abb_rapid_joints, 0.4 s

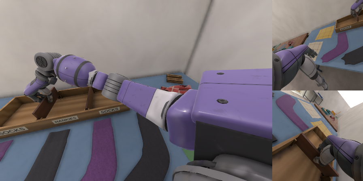R joints 107 16 -44 52 67 -72 -41, 724 -81 74, 16 -6 -98, 48 88 3, 2, tips 15 36 124, 22 54 126, 4 53 125, -13 49 121. L joints 29 73 51 122 83 -102 19, 393 418 214, 0 0 -100, -100 0 0, 96, tips 15 12 123, 21 -106 124, 4 -106 125, -13 -107 122. Torso joints 282. Base. Head -55 38. Camera 173 -71 396, 45 -65 -62, -82 -57 0
T_ROB_R: MoveAbsJ [107.4,15.6,-44.3,52.4,66.5,-72.1,-41.4], vmax, fine, tool0;
T_ROB_R: g_MoveTo 2.4;
T_ROB_R: Set_thumb [15.3,36.0,123.9];
T_ROB_R: Set_index [21.9,54.1,125.7];
T_ROB_R: Set_middle [3.8,52.7,125.2];
T_ROB_R: Set_ring [-12.8,49.0,121.0];
T_ROB_L: MoveAbsJ [29.2,73.1,51.0,122.3,83.0,-101.9,19.1], vmax, fine, tool0;
T_ROB_L: g_MoveTo 96.0;
T_ROB_L: Set_thumb [15.0,12.0,123.1];
T_ROB_L: Set_index [21.1,-105.7,124.2];
T_ROB_L: Set_middle [4.0,-106.2,125.3];
T_ROB_L: Set_ring [-12.5,-106.9,121.5];
Set_torso [281.6];
Set_base [0.0,0.0,0.0];
Set_head [-55.0,38.0];

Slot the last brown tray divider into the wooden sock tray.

T_ROB_R: MoveAbsJ [107.2,16.2,-46.7,52.2,68.3,-70.3,-41.6], vmax, fine, tool0;
T_ROB_R: g_MoveTo 0.0;
T_ROB_R: Set_thumb [9.9,61.5,112.7];
T_ROB_R: Set_index [19.4,35.2,116.7];
T_ROB_R: Set_middle [4.0,50.8,124.3];
T_ROB_R: Set_ring [-11.6,42.8,117.9];
T_ROB_L: MoveAbsJ [29.2,73.2,51.0,122.2,83.0,-102.0,19.1], vmax, fine, tool0;
Set_base [-0.1,0.0,0.0];
